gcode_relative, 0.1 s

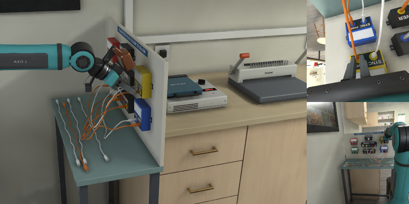R 561 -337 258, 68 -39 -62, 50 87 0, 11. Base. Camera -421 -1255 797, 71 58 -40, 65 -76 3

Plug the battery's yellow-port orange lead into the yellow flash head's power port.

G91 G1 X4.7 Y-2.5 Z0.2 A0.0 B0.0 C0.0 S0.0
